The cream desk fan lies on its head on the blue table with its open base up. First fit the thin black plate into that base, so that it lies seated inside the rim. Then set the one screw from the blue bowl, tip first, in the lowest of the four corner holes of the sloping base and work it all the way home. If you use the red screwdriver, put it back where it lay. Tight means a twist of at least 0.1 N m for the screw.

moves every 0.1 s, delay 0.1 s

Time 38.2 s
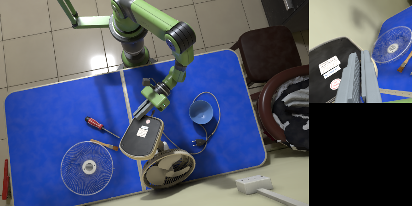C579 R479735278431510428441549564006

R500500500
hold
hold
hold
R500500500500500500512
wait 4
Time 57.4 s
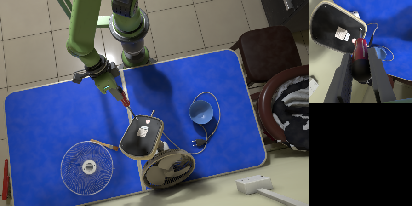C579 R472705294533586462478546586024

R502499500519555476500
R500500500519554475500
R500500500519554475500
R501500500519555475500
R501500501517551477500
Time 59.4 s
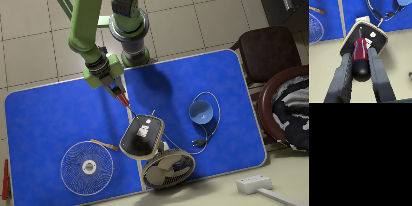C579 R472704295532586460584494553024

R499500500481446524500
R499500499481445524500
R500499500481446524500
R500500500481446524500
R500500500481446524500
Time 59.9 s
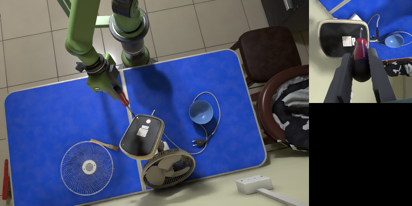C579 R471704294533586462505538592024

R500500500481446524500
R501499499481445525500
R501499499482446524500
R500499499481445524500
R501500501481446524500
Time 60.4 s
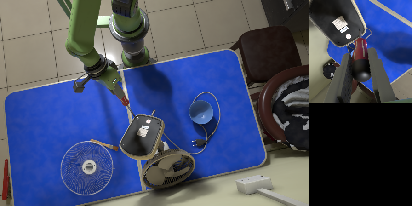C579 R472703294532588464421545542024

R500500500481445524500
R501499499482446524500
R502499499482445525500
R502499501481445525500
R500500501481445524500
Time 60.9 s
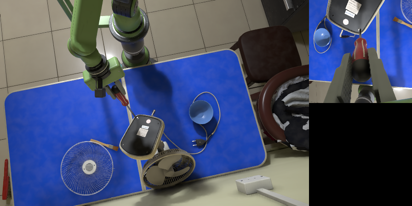C579 R472703294529589464413508451024

R500500501481445524500
R500500501482446524500
R501500501482446524500
R499500500482445524500
R499500500483449522500
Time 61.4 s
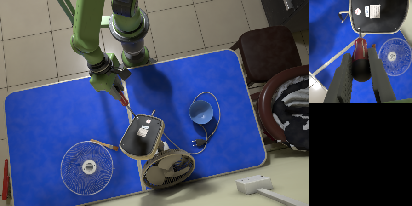C579 R472703294527588462490463408024

R500500501488466515500
R500501501494484507500
hold
hold
hold
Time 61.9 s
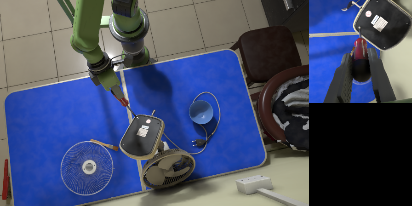C579 R472704295528587460542451424024

R502502500
R504504499501503499500
R504505499507520491500
R503503499513539483500
R501501500517552477500
R501499498518554476500
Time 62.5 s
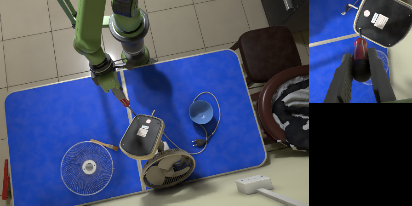C579 R473705294527588461518455412024

R500500499518555475500
R500500498518555475500
R499500499517555475500
R499500497518554476500
R499500498518555476500
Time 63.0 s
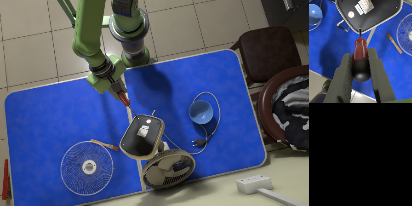C579 R473705294528589464429494430024

R499500498518555476500
R500500500518556476500
R500500500518556476500
R499501500518555476500
R499501500518555476500
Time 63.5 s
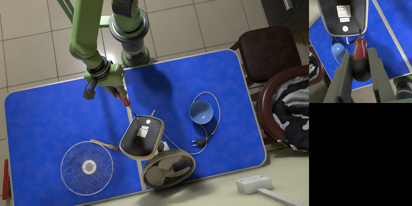C579 R473705294531588465409538515024

R499501499519555476500
R501500500518553478500
R499501501514542482500
R500501500510530488500
R499501500507520491500
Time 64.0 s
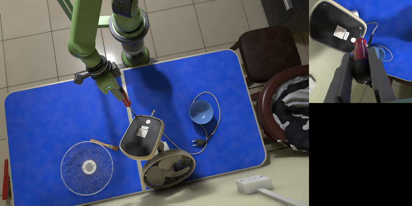C579 R473705294533587463472547584024

R501500500507518493500
R499501501506518492500
R499501501507520491500
R499501500511531486500
R500501500516544481500
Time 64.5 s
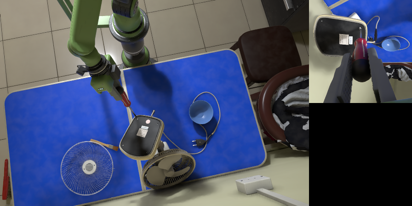C579 R472705294534586461508538592024

R500501501518552477500
R501501501519555476500
R501500500519555476500
R503500500518552478500
R502500500512535485500
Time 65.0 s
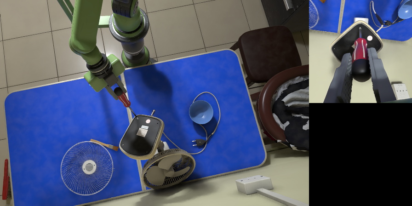C579 R473705294532586459580498560024

R500500499506515493500
hold
hold
R500501500
hold
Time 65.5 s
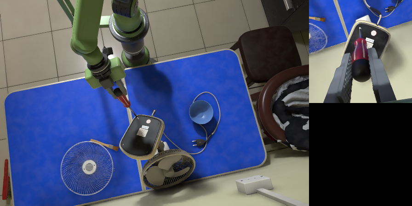C579 R473705294531586459593481531024

R500500501
R499498501
R499497503496490505500
R498497501490470513500
R499498502484454521500
R498499499482447523500
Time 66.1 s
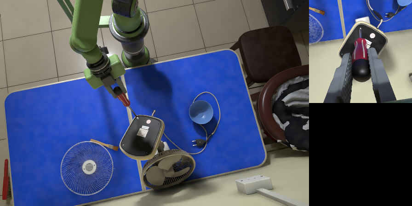C579 R472705295531586460584494554024

R500499501481447524500
R500499498482446524500
R499499499481445524500
R499500499481445524500
R500500500481446524500
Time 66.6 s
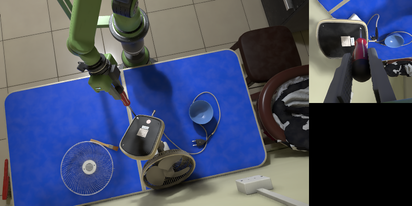C579 R472704295533586462506538592024

R502500500481446525500
R501499500481445525500
R499500500481445524500
R500499498482445524500
R501499499482446524500
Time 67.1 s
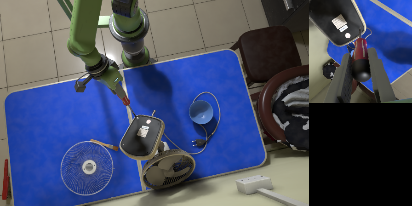C579 R472704295532588464421546542024

R502499499482445525500
R500500501481445524500
R500500501481445524500
R500500501481445524500
R501500501481446524500
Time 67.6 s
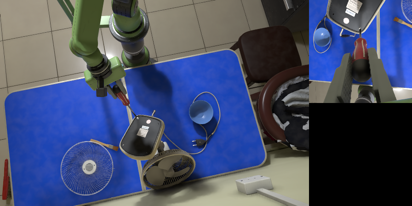C579 R472704295529589464414508450024

R501499500482446524500
R500499499482445524500
R500500499482445524500
R500501501481445524500
R500501502481446524500
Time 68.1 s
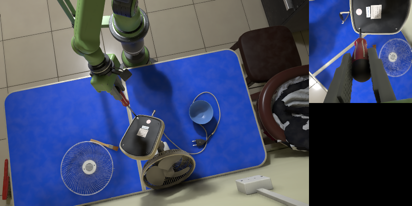C579 R473704294528588462490463408024

R500500501485456520500
R501499501491475512500
R500499500497491504500
hold
hold
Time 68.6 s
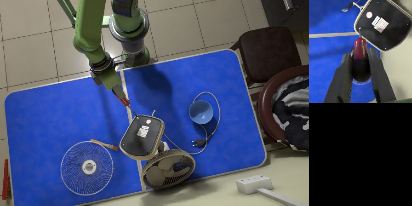C579 R473704295527587460542452423024

R501502498
R501505497501504498500
R502505497507520491500
R502503499513539483500
R501502499517551477500
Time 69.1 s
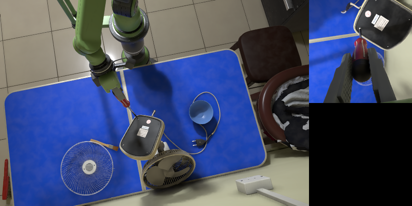C579 R473705294527588461527454416024

R500502499518555475500
R499502498519555475500
R500501499519556476500
R500501498519556476500
R500501499518554477500
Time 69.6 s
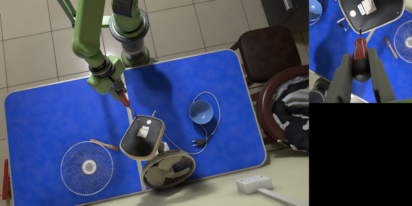C579 R473705294529588463437489424024

R499501498514542482500
R500501498510530488500
R499501498507521491500
R499501499506519492500
R499501499506519492500
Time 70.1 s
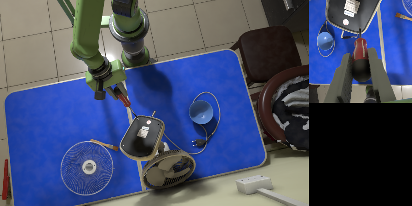C579 R473705293530589465407520471024

R500501499507521492500
R501502500510532487500
R500502501514545481500
R499502500518553477500
R499502500518553477500
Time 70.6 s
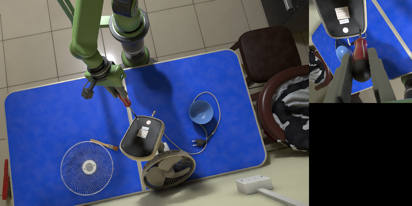C579 R473705294532588464413542525024

R498502499515541482500
R499502500510529488500
R500501499508521492500
R500501500506519493500
R501501500506519493500
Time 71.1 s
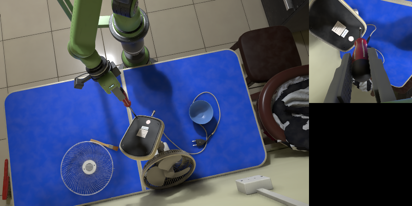C579 R473706294533587464453549574024

R500501500507521492500
R501501500511532487500
R500502500515544481500
R499502500518552477500
R500501500519555476500
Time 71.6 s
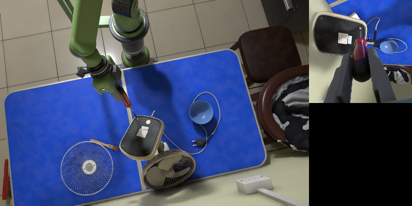C579 R473706294533586462507538592024

R500501500519555476500
R501501501518553477500
R500502501514542481500
R500501500510529487500
R501501500507521491500
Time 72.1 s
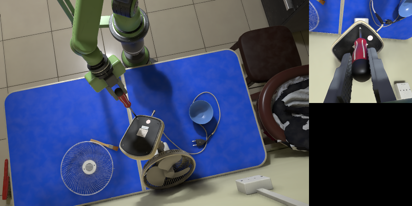C579 R473706294532586459580499560024

R500501499507518492500
R500501501506518492500
R501501500506517493500
R500501500504512495500
hold
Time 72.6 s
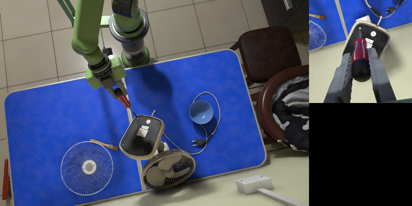C579 R473706294531586459593483533024

hold
hold
R500499500
R499497501499497502500
R499496501493480510500
R499497501487461518500
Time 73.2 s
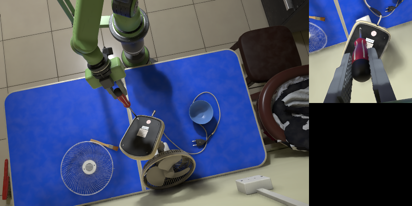C579 R473705294531586459592483534024

R500498500483449523500
R499500500482447523500
R499500500481446524500
R499500500481446524500
R499499500481446524500
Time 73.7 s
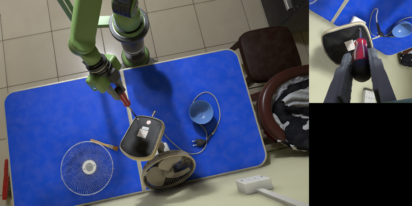C579 R472705294533586461535528590024

R500499498482445524500
R501499498482445525500
R500500499481445524500
R500500500481445524500
R501500501481446524500
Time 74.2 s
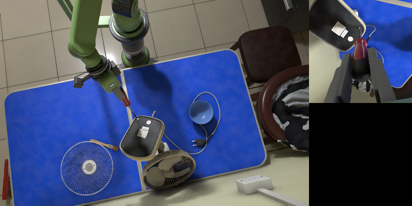C579 R472705294532587464441549565024

R501500500481446524500
R501499500482446524500
R500499499482445524500
R500499500481445524500
R500500500481445524500
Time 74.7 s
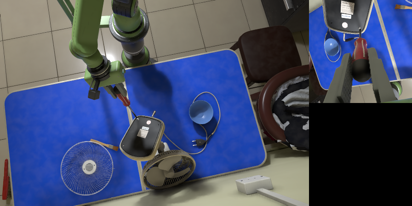C579 R473705294530589464405522477024

R501500501481446524500
R502500501481445525500
R500500501481445524500
R500499500482445524500
R499500500482445524500
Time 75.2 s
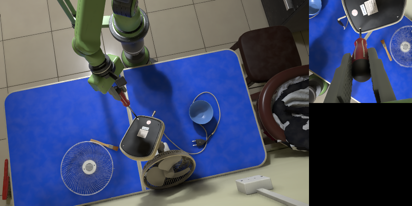C579 R473705294528588462462474411024

R500500501481446524500
R500501502482449523500
R501500501488466516500
hold
R499500500499496501500
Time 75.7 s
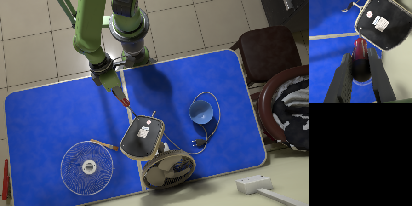C579 R473705295527587460541452423024

hold
R500500500500500500500
R502500498
R502502496
R501503495504511495500
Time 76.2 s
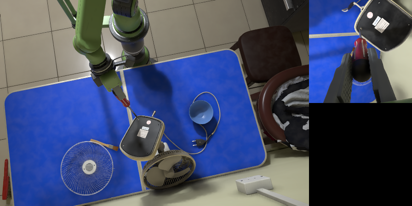C579 R473705294528587460542452423024

R502502497510530487500
R500501498516546479500
R501502499517553476500
R500502498518555475500
R501501498518555476500
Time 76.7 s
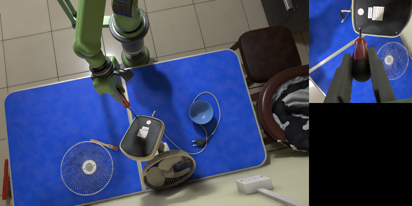C579 R473705293527588462480467408024

R501501497516548479500
R501501498511535485500
R500502498507525489500
R501502499505521491500
R501501498505519492500
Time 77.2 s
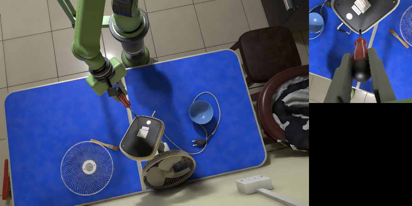C579 R473705293529589465424499436024

R501501498505519492500
R501502498507526489500
R500502497512539483500
R500502499515550478500
R499502498517555476500
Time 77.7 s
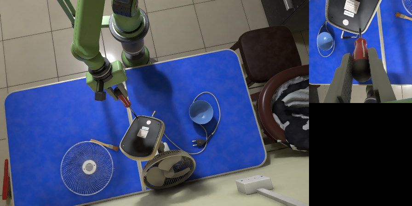C579 R473705293530589466405523477024

R499502498518556476500
R500501497519557476500
R499502498516549479500
R500502499511536485500
R500502499507525490500
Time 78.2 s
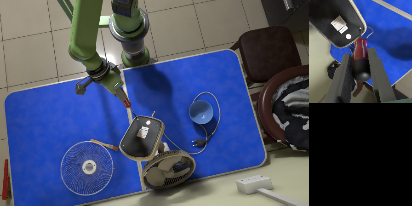C579 R473705293533588465437548561024

R500502499506520492500
R500503500505519492500
R500502498506519492500
R501502499508526490500
R500502499513539484500
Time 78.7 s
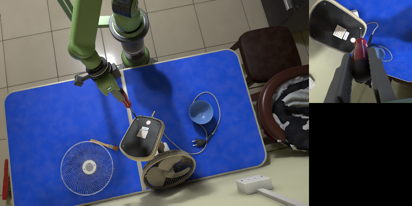C579 R473706293533587463468547582024

R501503500516550479500
R500503500518555476500
R500502500519555476500
R501502500519555476500
R500502500519554476500
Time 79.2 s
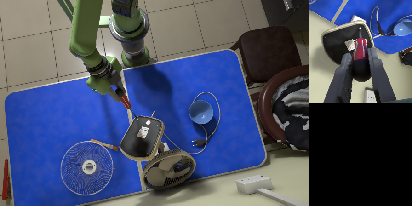C579 R473706293533586460553518583024

R501502500519555476500
R500503500515544480500
R501502500509525489500
hold
hold
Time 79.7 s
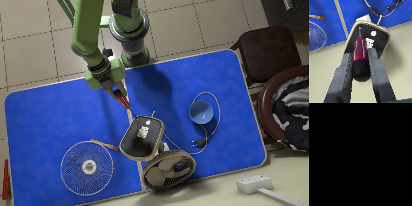C579 R473706293531586459593482532024

hold
R500500501
R499499502499497501500
R499497501494480509500
R498498501487461517500
R500498500483449523500
